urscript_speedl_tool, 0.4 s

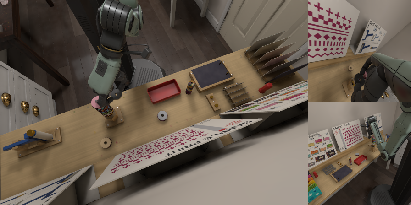R -162 511 229, 1 100 0, -60 0 -80, 21, tips 23 28 129, 23 82 131, 8 54 76, -13 52 68. Base. Camera 740, -4 93 36, 100 4 0

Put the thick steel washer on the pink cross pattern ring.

speedl(in_tool([-0.098, 0.124, -0.004, 0.00, 0.00, 0.19]), a=5)
rq_move(242)
set_thumb([0.000, 0.000, 0.000])
set_index([0.000, 0.000, 0.000])
set_middle([0.000, 0.000, 0.000])
set_ring([0.000, 0.000, 0.000])
set_base([0.000, 0.000, 0.000])
